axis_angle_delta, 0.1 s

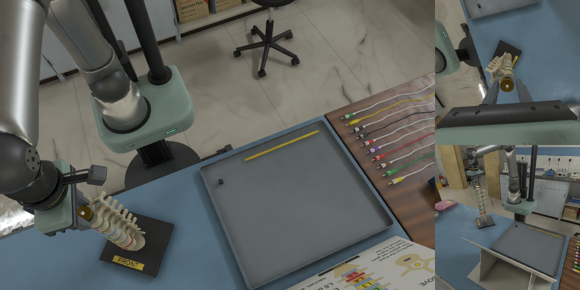R 462 -95 342, 0 0 -100, 99 -12 0, 37. Base. Camera 732 115 904, -47 12 -87, 37 92 -7

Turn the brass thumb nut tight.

position: 0.0 0.0 0.0; rotation: 0.02 0.00 1.00 29.0
base: 0.0 0.0 0.0
